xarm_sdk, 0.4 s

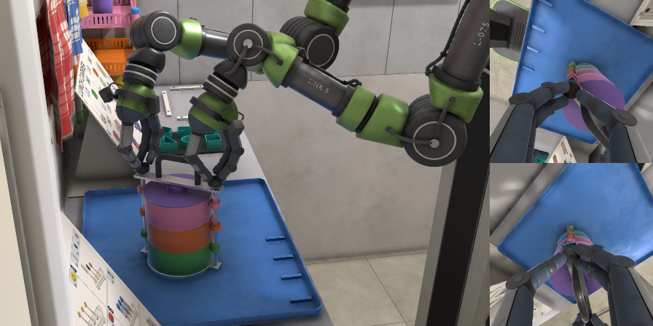R 634 -3 218, -2 -1 -100, -61 -79 2, 11, tips 0 -15 145, 12 14 147, -12 12 145. L 505 72 218, -2 0 -100, 95 32 -2, 9, tips 0 15 145, 12 -11 145, -12 -11 145. Base. Camera 660 1103 761, -18 -87 -45, -98 19 2
right.set_servo_cartesian([634.1, -3.2, 217.6, 178.8, 0.3, -37.6])
right.set_gripper_position(76)
right.move_thumb(0.0, -15.4, 145.4)
right.move_index(11.5, 13.9, 146.6)
right.move_middle(-11.5, 12.0, 145.0)
left.set_servo_cartesian([505.0, 72.3, 217.6, -179.0, -0.2, 108.4])
left.set_gripper_position(59)
left.move_thumb(0.0, 15.0, 145.2)
left.move_index(11.5, -11.0, 144.9)
left.move_middle(-11.5, -10.5, 144.9)
base.move(0.0, 0.0, 0.0)

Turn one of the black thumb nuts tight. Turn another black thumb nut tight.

right.set_servo_cartesian([635.0, 0.2, 223.5, 179.8, 0.2, -17.8])
right.set_gripper_position(89)
right.move_index(11.5, 13.8, 146.5)
right.move_middle(-11.5, 15.9, 148.2)
left.set_servo_cartesian([506.1, 75.0, 223.4, -179.6, -0.2, 128.2])
left.set_gripper_position(113)
left.move_thumb(0.0, 15.3, 145.3)
left.move_index(11.5, -18.5, 148.2)
left.move_middle(-11.5, -18.1, 147.9)
